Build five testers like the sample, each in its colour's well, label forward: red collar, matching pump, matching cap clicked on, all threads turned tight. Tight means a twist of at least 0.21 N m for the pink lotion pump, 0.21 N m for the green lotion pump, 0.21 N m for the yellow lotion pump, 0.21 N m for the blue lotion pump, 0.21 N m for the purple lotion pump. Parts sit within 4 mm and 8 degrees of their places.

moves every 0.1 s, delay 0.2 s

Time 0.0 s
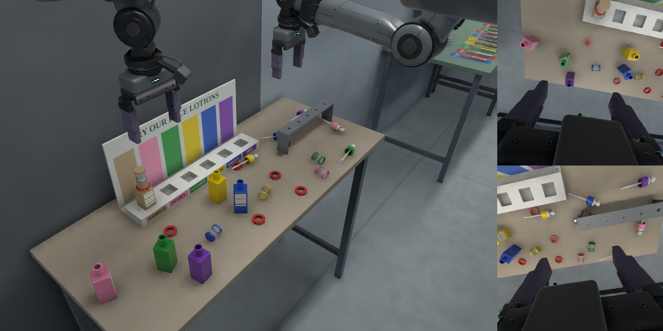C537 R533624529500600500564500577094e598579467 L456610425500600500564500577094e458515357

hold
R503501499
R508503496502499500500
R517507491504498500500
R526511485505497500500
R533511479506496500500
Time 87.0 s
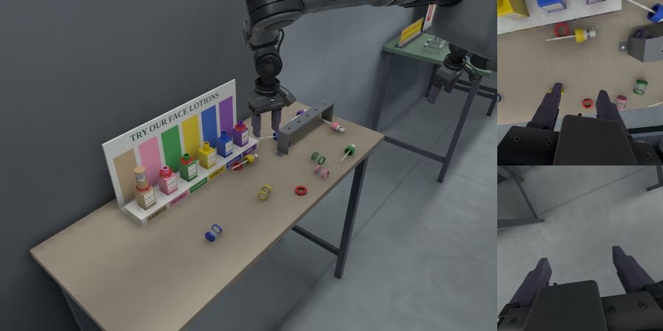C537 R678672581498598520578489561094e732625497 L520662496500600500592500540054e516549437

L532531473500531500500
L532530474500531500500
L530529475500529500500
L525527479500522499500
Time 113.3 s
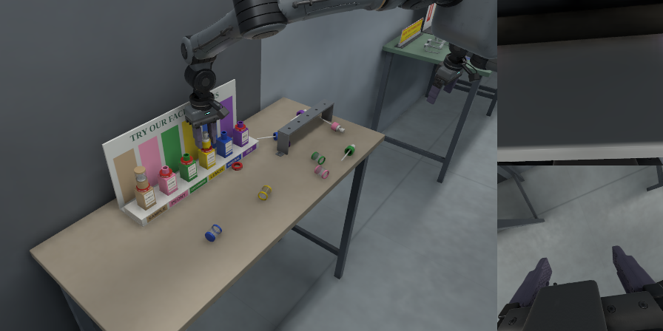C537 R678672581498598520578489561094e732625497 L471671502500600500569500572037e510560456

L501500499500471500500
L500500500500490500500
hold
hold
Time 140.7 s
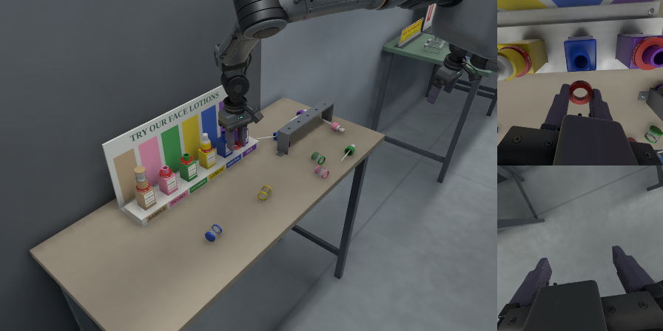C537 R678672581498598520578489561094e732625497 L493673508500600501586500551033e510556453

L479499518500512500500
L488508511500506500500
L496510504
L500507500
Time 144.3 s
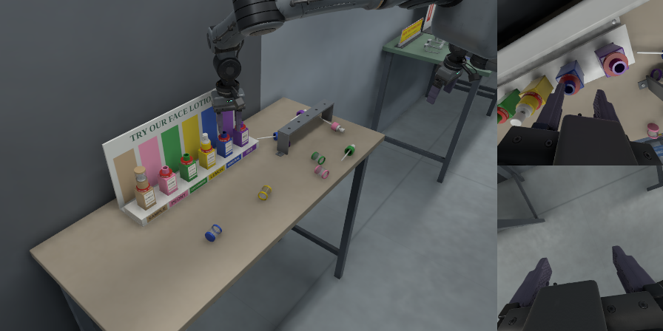C537 R678672581498598520578489561094e732625497 L493668520499600502598500519046e509558459

L545501519501533503500
L544501519501535504500
L543500518501535504500
L544500519500535504500
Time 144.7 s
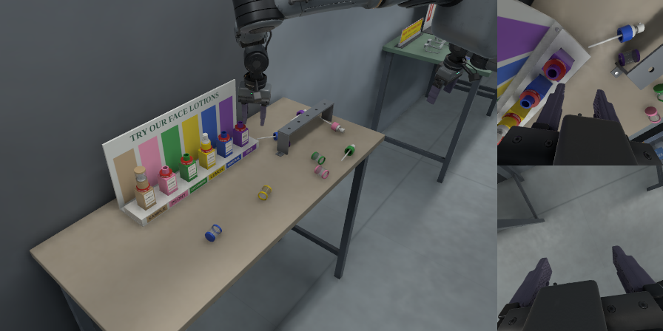C537 R678672581498598520578489561094e732625497 L512667528496600504596505474046e509560464

L544500519500535504500
L544500520500535504500e501509529
L543501519500535505500e502508533
L543500519499535506500
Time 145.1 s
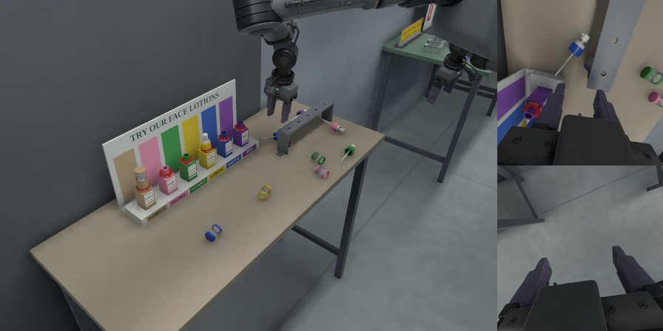C537 R678672581498598520578489561094e732625497 L532667537493599508568511428046e509564474

L544500519499535506500
L544500520499534506500
L543501519498534506500
L543501519498535506500
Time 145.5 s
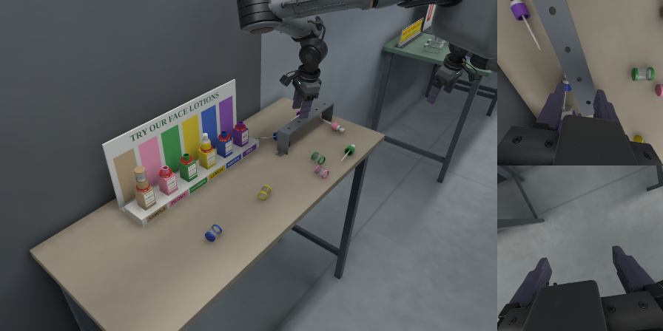C537 R678672581498598520578489561094e732625497 L551667545489599512520514403046e512569491

L543501519498534507500e522508550
L544503519497534507500e529502557
L543507519497533508500e532500556
L537517516497529507500e533506545
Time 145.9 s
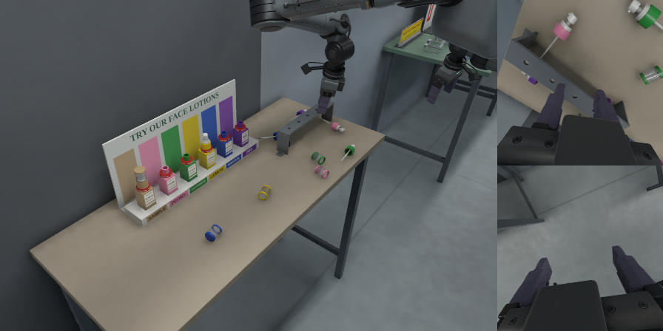C537 R678672581498598520578489561094e732625497 L570668553486598515467510406046e522572514

L530527512497523505500
L518532508498515503500
L506531505500509502500e511519501
L499523502e504515495
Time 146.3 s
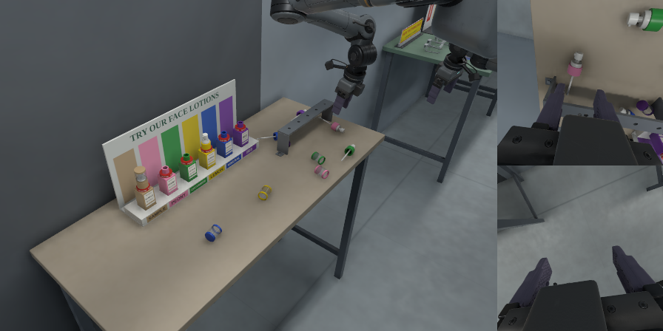C537 R678672581498598520578489561094e732625497 L586677560483597517432501427046e535578528

L498514500e501509495
L499506501500500500500e500505497
Le500502499
hold
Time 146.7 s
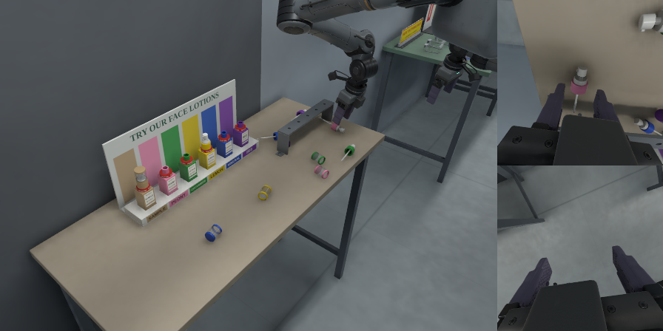C537 R678672581498598520578489561094e732625497 L586686561483597518428500430046e536582527

hold
L499506502
L498514503500499500500
L497519504
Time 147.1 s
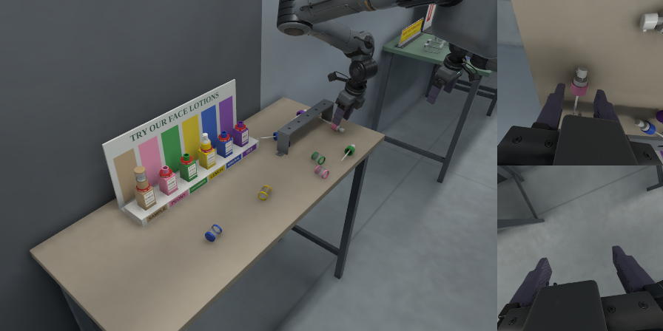C537 R678672581498598520578489561094e732625497 L586687561482597518428500430046e536583527

L496521504500499500475
L497517503
L498510501
L499505501
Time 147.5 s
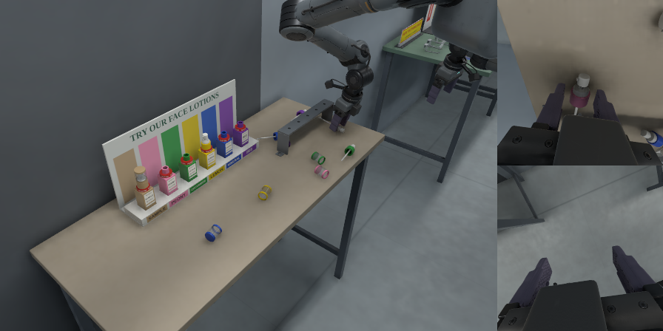C537 R678672581498598520578489561094e732625497 L584695563482597517429499429046e538586526

hold
hold
L500499500500500499490
L500499500500500499490
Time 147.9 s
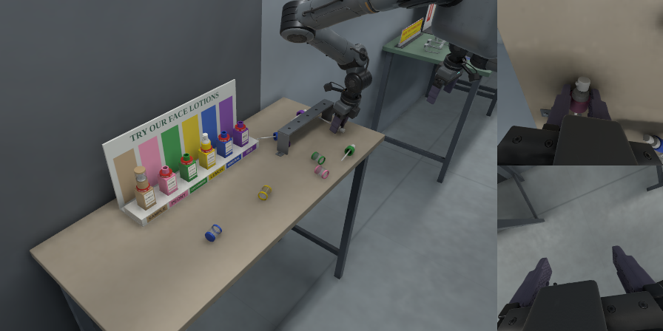C537 R678672581498598520578489561094e732625497 L584696563482597517429499429029e538587526

L500500500500500500490
hold
hold
hold
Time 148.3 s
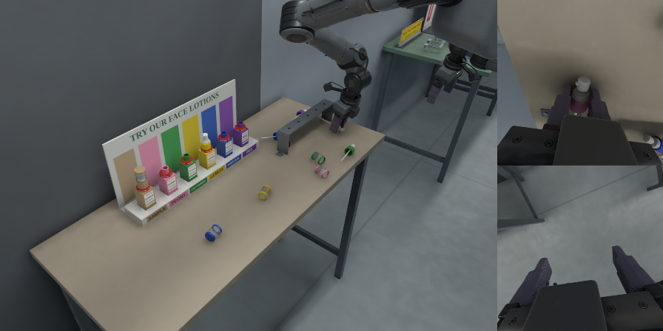C537 R678672581498598520578489561094e732625497 L584696563483597517429500429029e538587526

L504497495
L510492489
L519485481501499500500
L523478475501497499500e502500502
